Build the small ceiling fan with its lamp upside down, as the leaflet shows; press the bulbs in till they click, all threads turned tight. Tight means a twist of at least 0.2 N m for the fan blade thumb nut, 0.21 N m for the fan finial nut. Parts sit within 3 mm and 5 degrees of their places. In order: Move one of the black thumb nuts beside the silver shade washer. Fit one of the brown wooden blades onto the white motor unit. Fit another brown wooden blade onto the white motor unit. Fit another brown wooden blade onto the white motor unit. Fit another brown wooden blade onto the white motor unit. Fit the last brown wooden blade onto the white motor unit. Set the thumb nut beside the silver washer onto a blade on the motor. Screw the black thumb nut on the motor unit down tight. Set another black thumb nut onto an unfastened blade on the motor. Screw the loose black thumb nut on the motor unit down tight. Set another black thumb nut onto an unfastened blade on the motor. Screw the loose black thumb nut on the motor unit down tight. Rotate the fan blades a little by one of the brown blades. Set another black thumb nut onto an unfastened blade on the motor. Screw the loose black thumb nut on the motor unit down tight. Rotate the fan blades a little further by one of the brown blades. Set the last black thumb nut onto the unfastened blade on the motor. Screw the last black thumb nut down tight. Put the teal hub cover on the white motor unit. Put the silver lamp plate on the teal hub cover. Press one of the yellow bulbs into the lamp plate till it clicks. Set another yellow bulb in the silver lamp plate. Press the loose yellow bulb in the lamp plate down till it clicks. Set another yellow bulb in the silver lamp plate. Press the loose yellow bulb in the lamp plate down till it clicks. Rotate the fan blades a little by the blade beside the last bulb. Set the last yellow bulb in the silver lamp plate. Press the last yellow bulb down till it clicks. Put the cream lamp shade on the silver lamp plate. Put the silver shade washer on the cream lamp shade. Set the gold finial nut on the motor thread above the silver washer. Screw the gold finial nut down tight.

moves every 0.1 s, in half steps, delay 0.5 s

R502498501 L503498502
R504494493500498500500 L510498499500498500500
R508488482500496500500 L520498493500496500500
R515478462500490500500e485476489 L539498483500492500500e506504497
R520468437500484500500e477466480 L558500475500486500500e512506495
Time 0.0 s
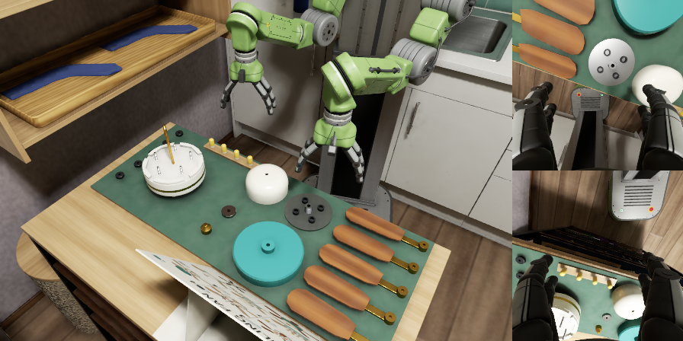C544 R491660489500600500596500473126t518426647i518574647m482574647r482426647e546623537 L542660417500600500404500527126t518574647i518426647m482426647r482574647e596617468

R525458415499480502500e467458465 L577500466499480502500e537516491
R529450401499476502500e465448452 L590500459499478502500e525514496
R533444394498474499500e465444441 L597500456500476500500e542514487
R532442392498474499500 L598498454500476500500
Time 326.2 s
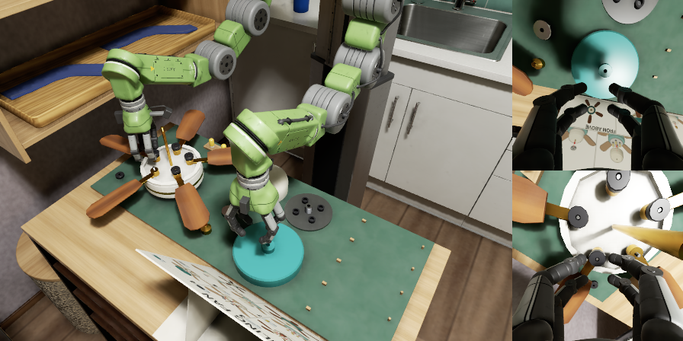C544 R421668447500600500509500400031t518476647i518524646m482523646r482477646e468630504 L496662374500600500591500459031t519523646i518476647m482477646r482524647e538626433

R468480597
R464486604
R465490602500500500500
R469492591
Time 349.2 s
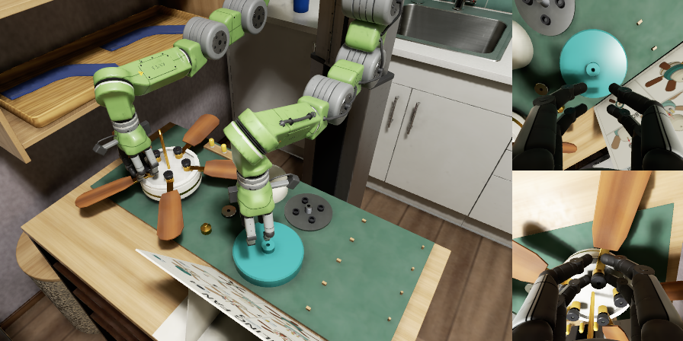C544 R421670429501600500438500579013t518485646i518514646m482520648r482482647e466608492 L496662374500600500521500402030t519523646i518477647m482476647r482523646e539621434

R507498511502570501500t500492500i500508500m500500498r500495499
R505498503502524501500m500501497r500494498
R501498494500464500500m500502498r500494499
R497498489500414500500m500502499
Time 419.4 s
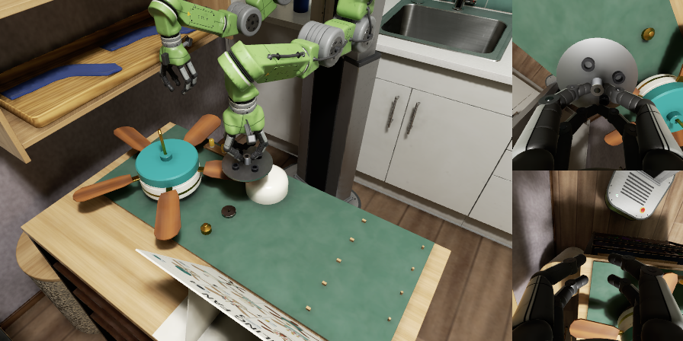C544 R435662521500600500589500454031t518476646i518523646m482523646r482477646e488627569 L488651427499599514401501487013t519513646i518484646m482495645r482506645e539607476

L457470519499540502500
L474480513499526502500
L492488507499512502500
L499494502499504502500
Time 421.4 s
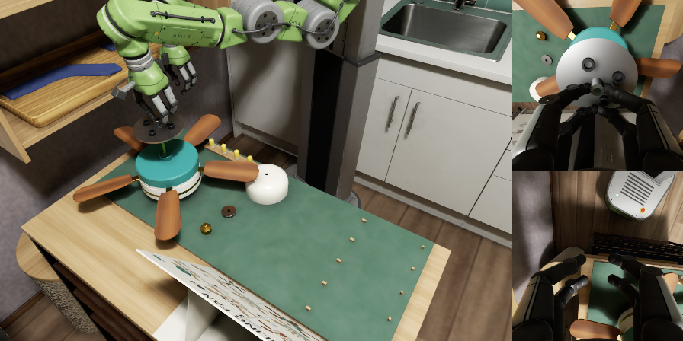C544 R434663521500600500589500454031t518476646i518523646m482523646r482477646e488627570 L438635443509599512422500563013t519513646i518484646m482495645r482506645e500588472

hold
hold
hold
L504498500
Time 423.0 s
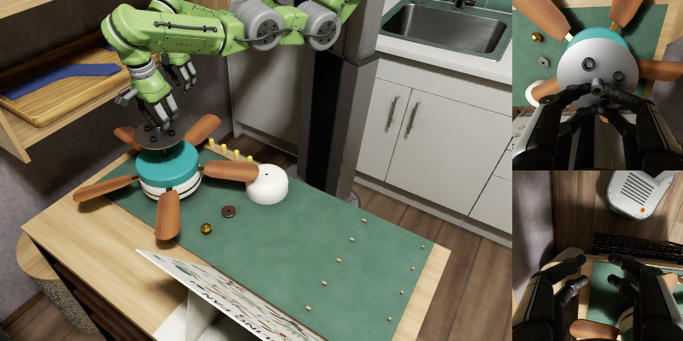C544 R434662521500600500589500454031t518476646i518523646m482523646r482477646e488627570 L439641443508599511422499563013t519514646i518485646m482495645r482506645e501593472

L503520502
L503510499t500489496i500515494m500514493r500486493
L502504501500500500500t500496499i500505498m500505498r500495498
Lt500501500i500499500m500499500r500501500
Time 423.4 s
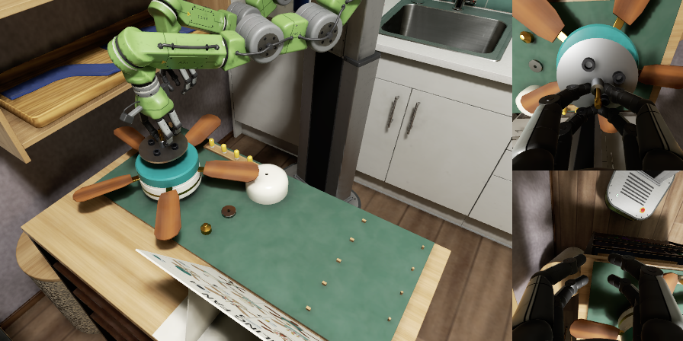C544 R434663521500600500589500454031t518476646i518523646m482523646r482477646e488627570 L439653443508599511422499563013t518514646i518485646m482495645r482506645e501601472

Li500499500m500499500r500501500
L504498500t500502500i500499500m500498500r500502500
Lt500502500i500498500m500498500r500502500
L503498502t500505500i500495500m500493500r500507500
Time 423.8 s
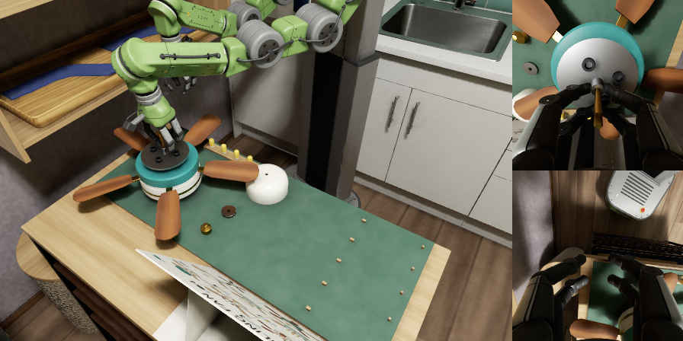C544 R434662521500600500589500454031t518476646i518523646m482523646r482477646e488627570 L438658442508599511422499563013t518514647i518485646m482495646r482506645e501604472

Lt500507499i500494500m500487500r500512500
Lt500505500i500496501r500511501
Lt500501500i500500501m500492501
Li500501500
Lm500498500r500502500
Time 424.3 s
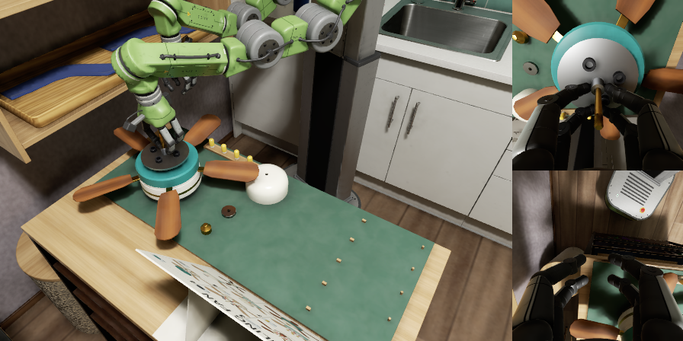C544 R434663521500600500589500454031t518476646i518523646m482523646r482477646e488627570 L439658442508599511422499563018t518517647i518482646m482492646r482508646e501604472

Lm500499500
hold
hold
L503488502
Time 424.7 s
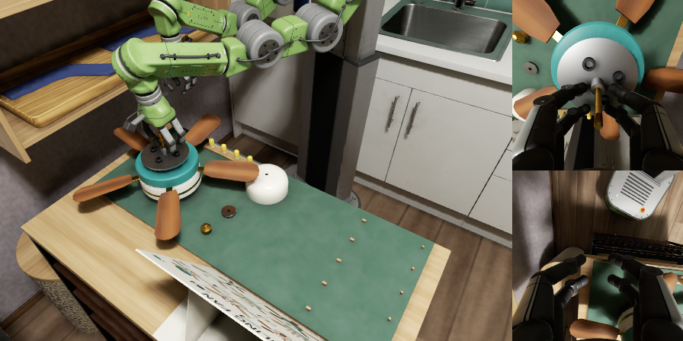C544 R434662521500600500589500454031t518476646i518523646m482523646r482477646e488627570 L439657442508599511422499563029t518523647i518477647m482481646r482520646e501605472

L503476502t500497500i500502500m500502500r500498500
L502460501t500492498i500511497m500511497r500489497
L503442499t500498500i500502500m500502500r500498500
L504424500t500491497i500512496m500512496r500488496
L509414501t500503501i500496501m500496501r500504501
L523424497500496500500t500503501
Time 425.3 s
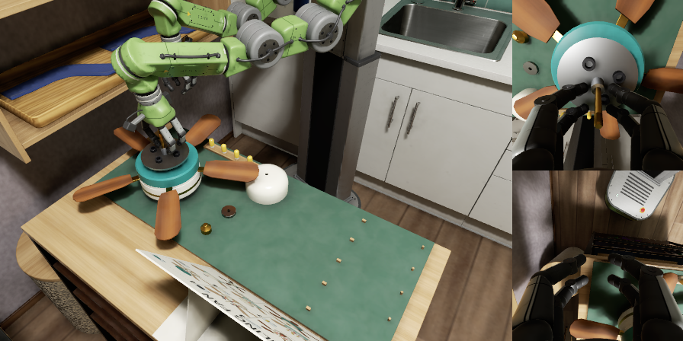C544 R434662521500600500589500454031t518476646i518523646m482523646r482477646e488627570 L439657443508599511422499563027t518522647i518479646m482479647r482521646e501604472

L538444490499494502500
L562476485497490501500i500497501r500503501
L582500482497486501500
L597524488496482502500
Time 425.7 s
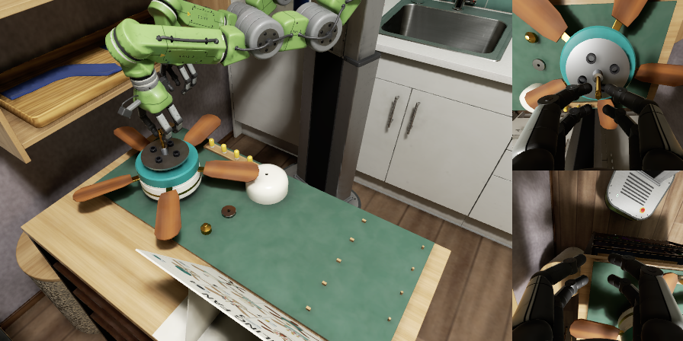C544 R434663521500600500589500454031t518476646i518523646m482523646r482477646e488627570 L439645442508599511422499563015t518516646i518485645m482485645r482515645e501596472

L600542498495480501500
L595556515496478500500
L583564532496478500500
L569572549495480501500
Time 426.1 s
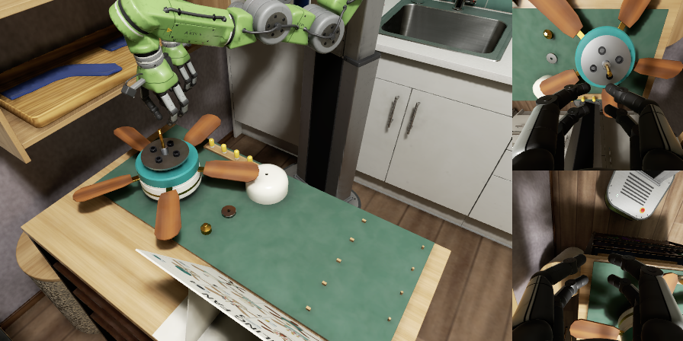C544 R434663521501600500589500454031t518476646i518523646m482523646r482477646e488627570 L446633440506599510419499559021t518519647i518481646m482482646r482519646e507589472

L557578562495482501500
L544580571496482500500
L534580577497482498500
L525578577497486498500
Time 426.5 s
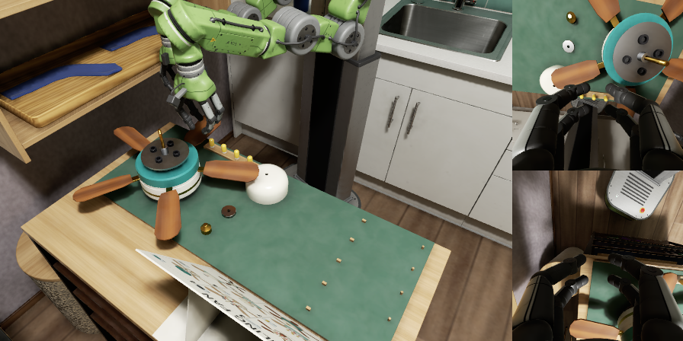C544 R435662521501600500589500454031t518476646i518523646m482523646r482477646e488627570 L466641439502600507412499547021t518519647i518481646m482481646r482519646e525601478

L518576570497488501500e544552539
L512566555499490502500
L508554542500494500500
L505538524500496500500
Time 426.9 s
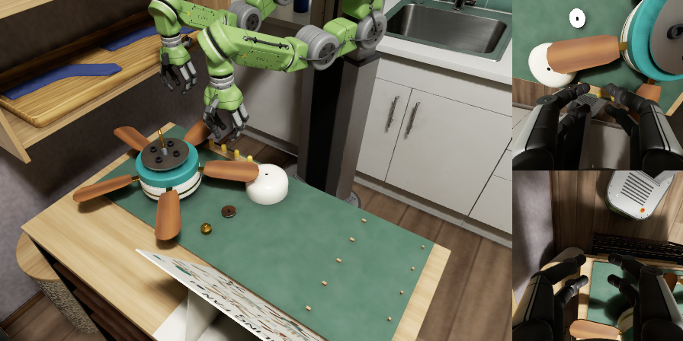C544 R435662521501600500589500454031t518476646i518523646m482523646r482477646e488627569 L478657452500600503406499534021t518519647i518481646m482481646r482519646e540618490

L501526510
L501512503
hold
hold
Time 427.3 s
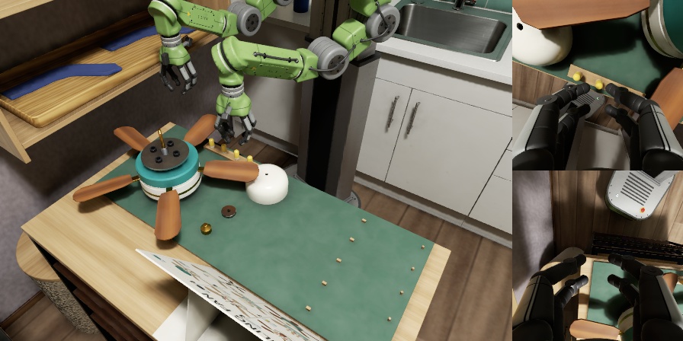C544 R434662521500600500589500454031t518476646i518523646m482523646r482477646e488628569 L482673466499600500403499525021t518519647i518481646m482481646r482519646e549630499

hold
hold
L501498498
hold
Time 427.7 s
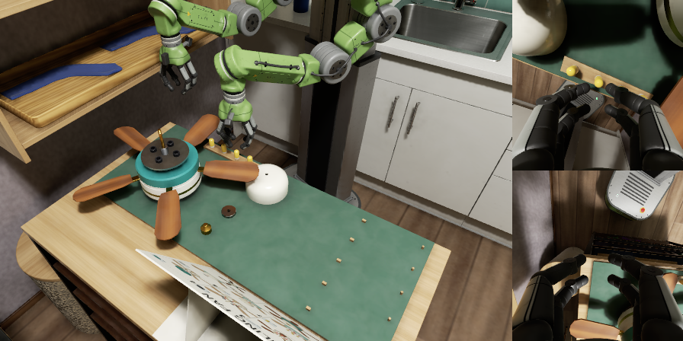C544 R434662521500600500589500454031t518476646i518523646m482523646r482477646e488628569 L482679469500600500403500523021t518519647i518481646m482481646r482519646e551634500

L500500500
hold
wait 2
L501504503
L501512503
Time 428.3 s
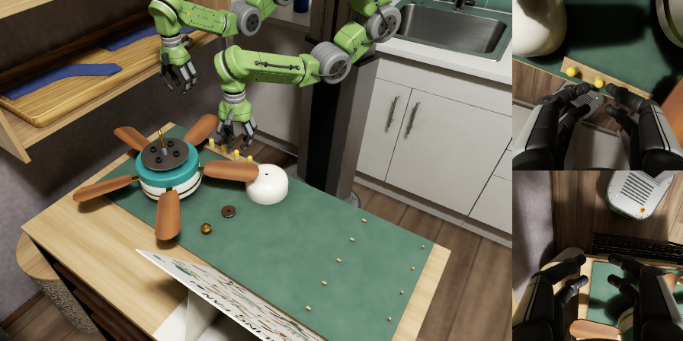C544 R434662521500600500589500454031t518476646i518523646m482523646r482477646e488628569 L482679469500600500403500523021t518519647i518481646m482481646r482519646e551634500

L501522503
L500530504498500499500
L501528503
L502520501
hold
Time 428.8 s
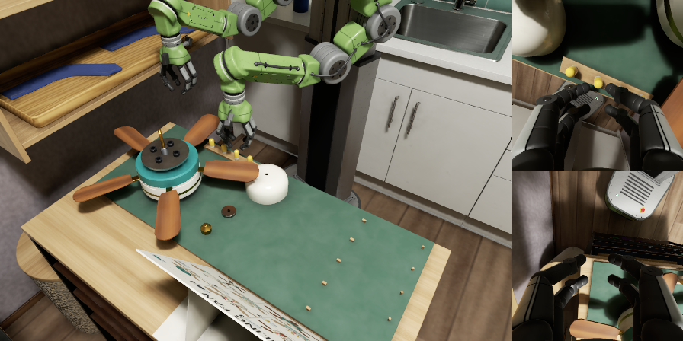C544 R435662521500600500589500454031t518476646i518523646m482523646r482477646e488628569 L482680469500600500403500523021t518519647i518481646m482481646r482519646e551634500

L502502501
hold
Lt500495500i500504500m500504500r500496500
hold
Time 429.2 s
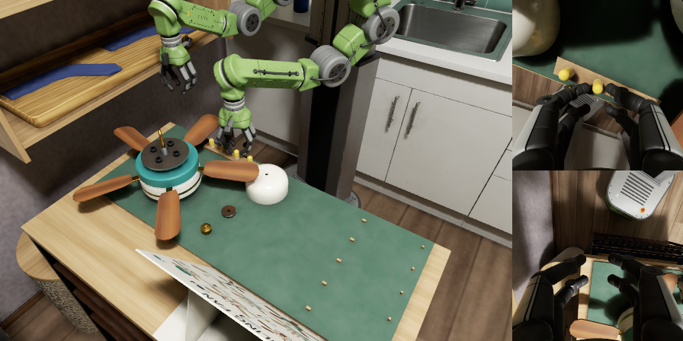C544 R434662521500600500589500454031t518476646i518523646m482523646r482477646e488628569 L482686469500600499403501523021t518519647i518481646m482481646r482519646e551636500

Lt500495500i500504500r500496500
Lt500495500i500504500m500504500r500496500
Lt500499500i500499500m500504500r500496500
Lt500501500m500504500r500496500
Lm500504500r500496500
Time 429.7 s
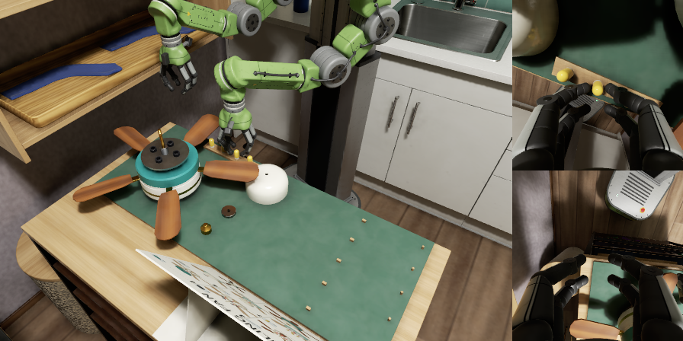C544 R434662521500600500589500454031t518476646i518523646m482523646r482477646e488628569 L482687469500600499403500523017t518516647i518483646m482483646r482518646e551637501

Lm500504500r500496500
Lm500504500r500496500
Lm500504500r500495500
Lm500504500r500495500
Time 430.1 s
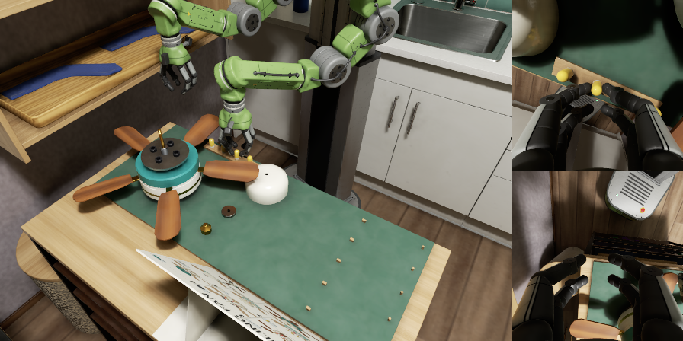C544 R434662521500600500589500454031t518476646i518523646m482523646r482477646e488628569 L482687469500600499403500523014t518513647i518483647m482487646r482513646e551637501

Lt500496499i500505499m500504499r500496499
Lt500489496i500514495m500512494r500488494
Lt500498500i500501500m500503500r500497500
Lt500495497i500507497m500509496r500491496
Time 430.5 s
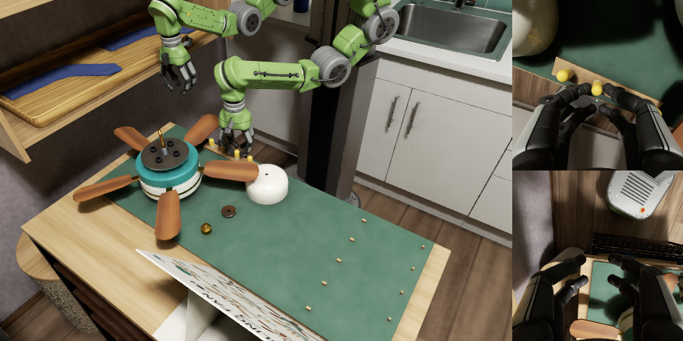C544 R434662521500600500589500454031t518476646i518523646m482523646r482477646e488628569 L482687469500600499403500523015t518515647i518483646m482492646r482508646e551637501

Lt500489495i500516494m500517492r500483492
Lt500484492i500523489m500523486r500476486
Lt500485493i500522490m500522487r500477487
hold
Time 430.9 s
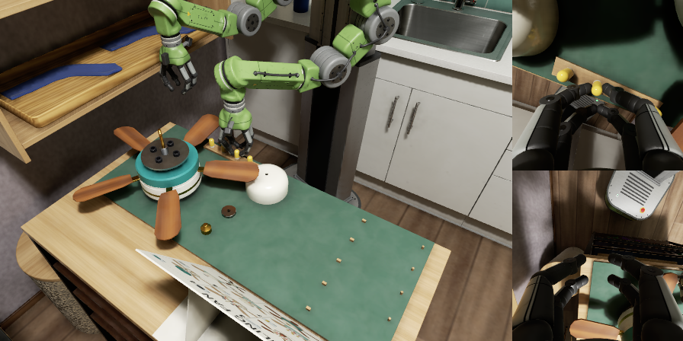C544 R434662521500600500589500454031t518476646i518523646m482523646r482477646e488628569 L482687469500600499403500523011t518512647i518485646m482494646r482506646e551637501

Lm500522488
hold
hold
L502494501
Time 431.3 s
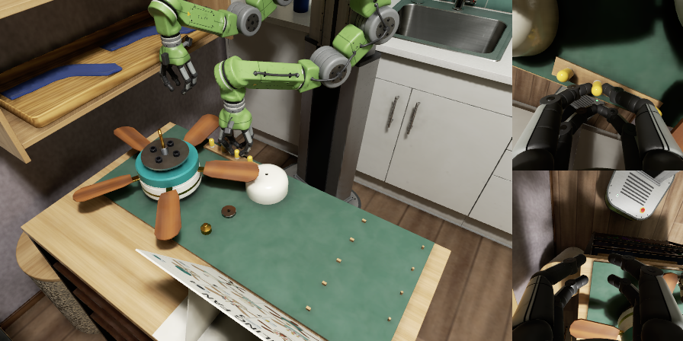C544 R434662521500600500589500454031t518476646i518523646m482523646r482477646e488628569 L482687469500600499403500523010t518512646i518486646m482495646r482505646e551637501

L502486501
L502472501
L497458501
L489444496
L477434492500502500500
L462426485
L451426481500502500500
L440428475500502500500
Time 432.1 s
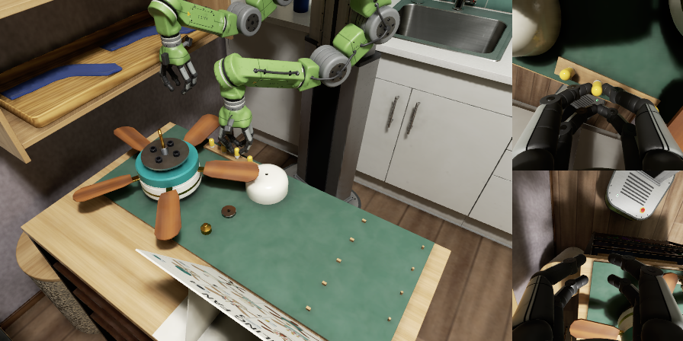C544 R434662521500600500589500454031t518476646i518523646m482523646r482477646e488628569 L482684469500600499403500523010t518512646i518486646m482495646r482505646e551636500

L433432473500502500500
L426440469500502500500
L422450467500504500500e422444467
L420460466499504502500e424448468
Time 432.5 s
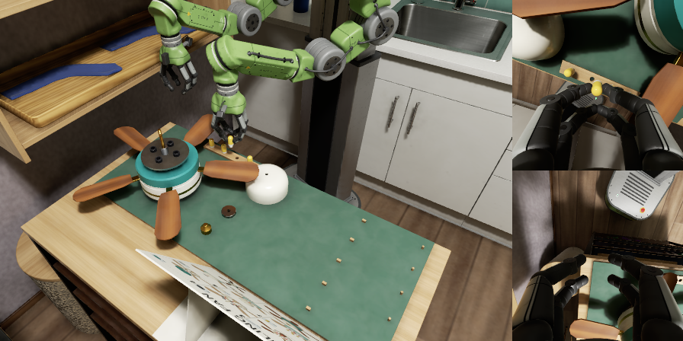C544 R435662521500600500589500454031t518476646i518523646m482523646r482477646e488628569 L477670467500600499403500524010t518512646i518486646m482495646r482505646e545628498

L419472468
L429486471499502502500
L444496477
L465504485498502503500
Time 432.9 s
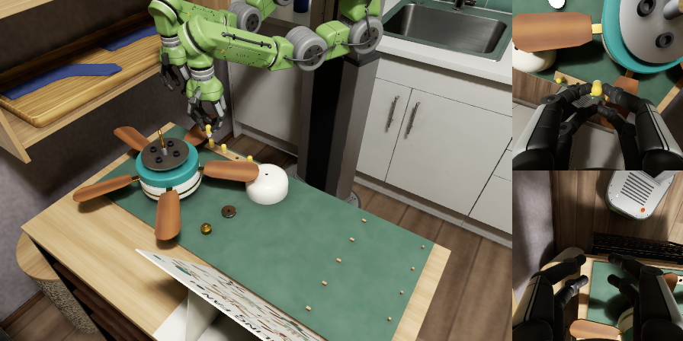C544 R434662521500600500589500454031t518476646i518523646m482523646r482477646e488628569 L462656461501600500403501525010t518512646i518486646m482495646r482505646e529617491

L482506492
L495504497
L500500500
hold
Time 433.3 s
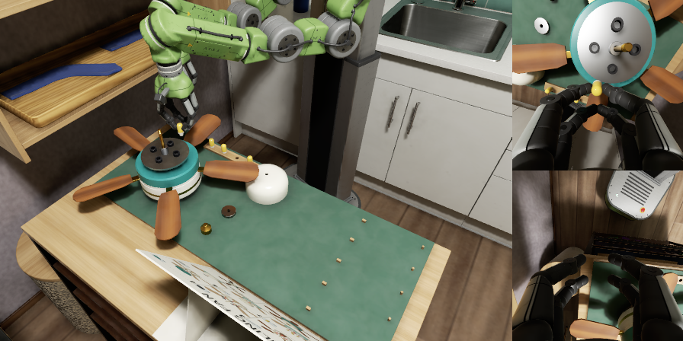C544 R434663521500600500589500454031t518476646i518523646m482523646r482477646e488627570 L445650454502600500404502527010t518512646i518486646m482495646r482505646e513607484

hold
hold
hold
L503504499503500499500t500475486i500535479m500535475r500464474
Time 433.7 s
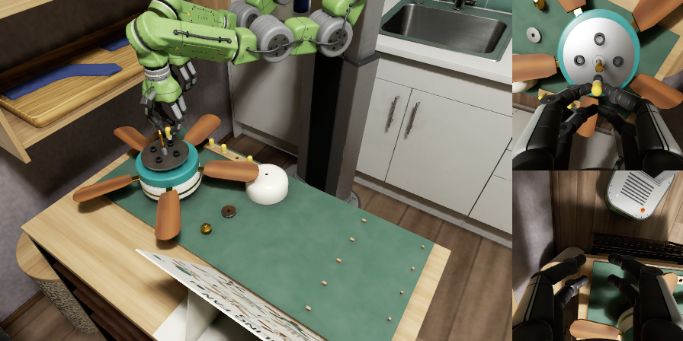C544 R434663521500600500589500454031t518476646i518523646m482523646r482477646e488627570 L440651452501600499404501528010t518512646i518486646m482495646r482505646e508606482

L501508498t500463474i500549460m500548455r500452454
L501512498503500499500t500461471i500551455m500550449r500450448
L500514500i500551454r500450448
L502512501i500552454
L502508501
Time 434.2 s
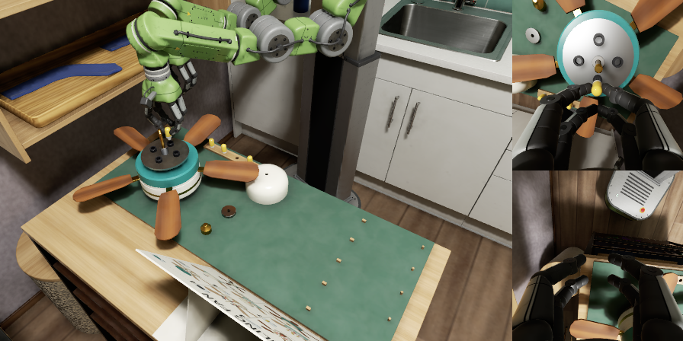C544 R434663521500600500589500454031t518476646i518523646m482523646r482477646e488627570 L439651452500600499404500528010t518512646i518486646m482495646r482505646e509606482

hold
hold
hold
L502500501
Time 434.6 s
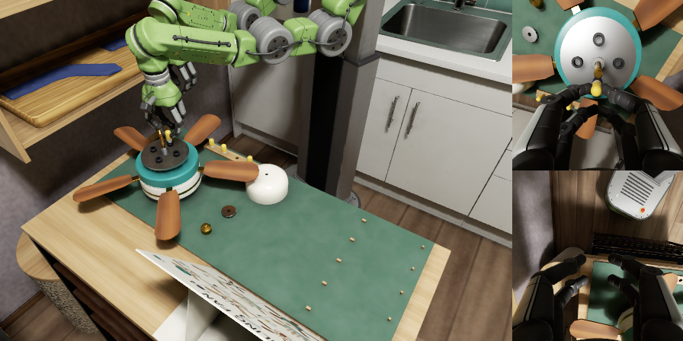C544 R434662521500600500589500454031t518476646i518523646m482523646r482477646e488627570 L439654451501600501404501528008t519510645i518486645m482496645r482504646e508607481

L502502501
L503502502
L503504502
L503508502
